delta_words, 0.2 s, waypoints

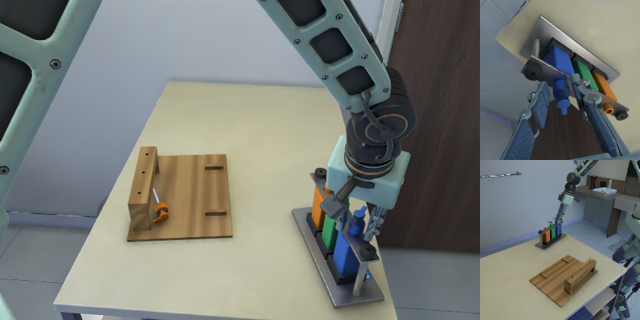R 202 475 498, 15 94 31, -89 -1 46, 35. Base. Camera 623, 1 57 82, 100 -2 0

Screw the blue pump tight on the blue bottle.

R up 16 tipnear 4 cw 2 tipleft 3 B500500500
